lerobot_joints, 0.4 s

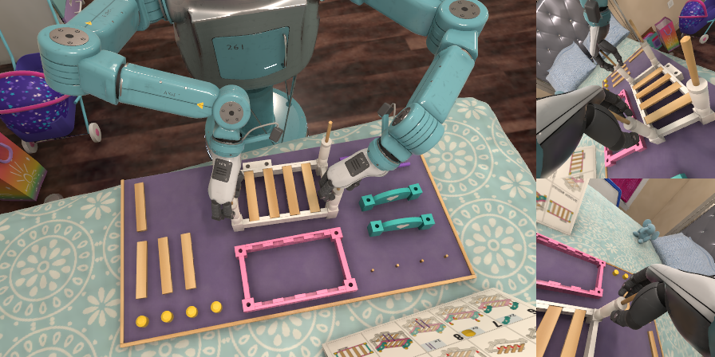R joints 130 22 -112 103 71 -85 111, 603 -114 164, 0 -1 -100, 88 -48 1, 30, tips 17 24 124, 24 69 125, 6 69 125. L joints 112 36 -91 80 116 -64 -43, 616 123 162, 0 1 -100, -16 99 1, 30, tips 14 -25 124, 24 -70 125, 6 -70 125. Torso joints 122. Base. Camera 916 -66 876, -45 5 -89, 18 98 -3
{"right_j1.pos": 130.2, "right_j2.pos": 21.9, "right_j3.pos": -111.6, "right_j4.pos": 103.1, "right_j5.pos": 71.2, "right_j6.pos": -85.0, "right_j7.pos": 110.7, "right_grip.pos": 31, "right_thumb_x.pos": 16.6, "right_thumb_y.pos": 24.2, "right_thumb_z.pos": 124.4, "right_index_x.pos": 24.3, "right_index_y.pos": 69.1, "right_index_z.pos": 125.5, "right_middle_x.pos": 5.9, "right_middle_y.pos": 69.2, "right_middle_z.pos": 125.2, "left_j1.pos": 112.3, "left_j2.pos": 36.4, "left_j3.pos": -91.1, "left_j4.pos": 79.7, "left_j5.pos": 116.4, "left_j6.pos": -63.5, "left_j7.pos": -42.8, "left_grip.pos": 31, "left_thumb_x.pos": 14.1, "left_thumb_y.pos": -25.0, "left_thumb_z.pos": 124.2, "left_index_x.pos": 24.2, "left_index_y.pos": -70.5, "left_index_z.pos": 124.9, "left_middle_x.pos": 6.2, "left_middle_y.pos": -69.6, "left_middle_z.pos": 124.8, "t1.pos": 122.4, "forward.pos": 0.0, "left.pos": 0.0, "turn_left.pos": 0.0}

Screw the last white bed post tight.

{"right_j1.pos": 130.3, "right_j2.pos": 35.4, "right_j3.pos": -111.9, "right_j4.pos": 109.8, "right_j5.pos": 67.6, "right_j6.pos": -60.4, "right_j7.pos": 72.7, "right_grip.pos": 34, "right_thumb_x.pos": 15.7, "right_thumb_y.pos": 23.2, "right_thumb_z.pos": 124.4, "right_index_x.pos": 24.2, "right_index_y.pos": 70.3, "right_index_z.pos": 125.5, "right_middle_x.pos": 5.8, "right_middle_y.pos": 70.8, "right_middle_z.pos": 125.2, "left_j1.pos": 125.6, "left_j2.pos": 40.9, "left_j3.pos": -108.3, "left_j4.pos": 100.9, "left_j5.pos": 88.0, "left_j6.pos": -45.8, "left_j7.pos": 22.1, "left_grip.pos": 34, "left_thumb_x.pos": 15.0, "left_thumb_y.pos": -22.8, "left_thumb_z.pos": 124.2, "left_index_x.pos": 24.2, "left_index_y.pos": -70.5, "left_index_z.pos": 125.9, "left_middle_x.pos": 6.2, "left_middle_y.pos": -70.6, "left_middle_z.pos": 124.8, "t1.pos": 122.2, "forward.pos": 0.0, "left.pos": -0.1, "turn_left.pos": 0.0}
